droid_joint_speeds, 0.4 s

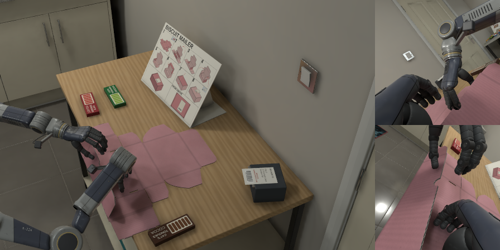R joints 19 66 -51 62 74 -86 -49, 578 -68 839, 0 -6 -100, 19 98 -5, 49, tips 15 15 124, 21 77 125, 4 80 125, -12 80 122, -27 82 109. L joints 58 65 -93 109 44 -18 22, 532 43 911, 48 -47 -74, -54 52 -67, 48, tips 16 -16 124, 21 -79 125, 4 -80 126, -12 -80 122, -27 -82 109. Torso joints 460. Base. Camera 299 -1198 2092, 33 68 -65, 90 -44 0

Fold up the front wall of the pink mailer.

[0.00, 0.00, 0.00, 0.00, 0.00, 0.00, 0.00, 0.43, 0.000, 0.000, 0.000, 0.003, 0.003, 0.000, 0.000, 0.000, 0.000, 0.000, 0.000, 0.000, 0.000, 0.000, 0.000, -0.07, 0.03, -0.03, -0.14, 0.05, 0.10, -0.03, 0.54, -0.001, 0.004, 0.001, 0.000, 0.000, 0.000, 0.000, 0.000, 0.000, 0.000, 0.000, 0.000, 0.000, 0.000, 0.000, 0.000, 0.000, 0.000, 0.000]
